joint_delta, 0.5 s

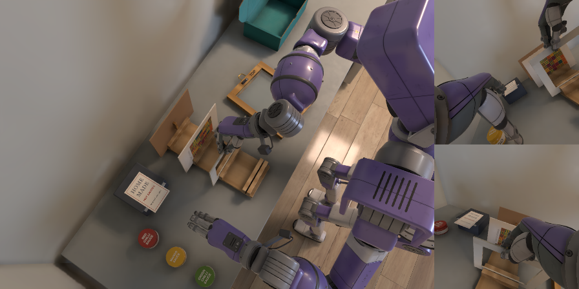R joints 128 -2 -86 98 55 -84 109, 478 215 985, 3 34 -94, 100 -2 3, 0, tips 15 41 124, 25 52 126, 5 53 125, -10 33 65. L joints 15 36 55 137 63 -78 -1, 398 413 954, 42 0 -91, -91 0 -42, 96, tips 15 12 123, 21 -106 124, 4 -106 125, -13 -107 122. Torso joints 346. Base. Camera 336 469 1806, 19 -29 -94, -86 -51 -2

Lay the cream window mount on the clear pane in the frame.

R547599561513607562313501t505539477i493478489m500483490r500500500 L495493495499495505494500 T505 B500500500
